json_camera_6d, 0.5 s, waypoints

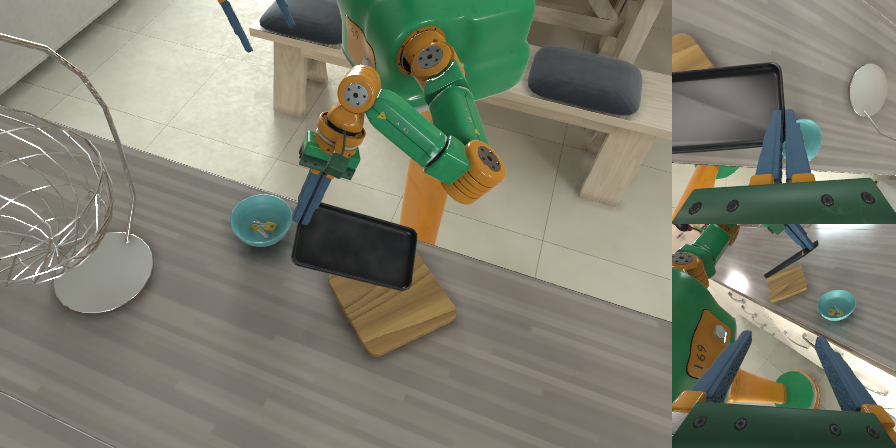R -126 -353 954, 44 89 5, -88 43 19, 80. L -53 -14 820, -37 73 57, -93 -25 -28, 3. Camera 829, 0 -60 -80
{"right": {"position": [-0.126, -0.353, 0.954], "rotation": [-0.149, 0.131, -0.980, -0.884, 0.427, 0.191], "gripper": 0.080}, "left": {"position": [-0.053, -0.014, 0.820], "rotation": [0.062, 0.636, -0.769, -0.926, -0.250, -0.282], "gripper": 0.003}}

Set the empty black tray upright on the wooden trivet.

{"right": {"position": [-0.126, -0.353, 0.955], "rotation": [-0.149, 0.129, -0.980, -0.884, 0.427, 0.191], "gripper": 0.080}, "left": {"position": [-0.010, 0.056, 0.893], "rotation": [-0.002, 0.370, -0.929, -0.996, -0.083, -0.031], "gripper": 0.000}}
